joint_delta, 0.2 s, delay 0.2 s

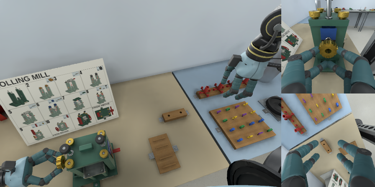R joints 132 100 -115 126 -85 107 58, 333 -398 1131, 0 0 -100, -87 50 0, 43, tips 18 -30 131, 19 30 131, -19 30 131, -19 -30 131. L joints 62 86 -111 107 -12 56 137, 304 221 958, 2 -95 -32, -100 -2 0, 33, tips 18 25 130, 19 -25 131, -19 -6 126, -19 4 126. Torso joints 791. Base. Camera 125 -21 1485, 60 -17 -78, -28 -96 0

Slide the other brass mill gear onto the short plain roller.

R500500500500500500500501t500500500i500500500m500501500r500499500 L494491500513511481493485t500471488i500544474m500524484r500478484 B500500500
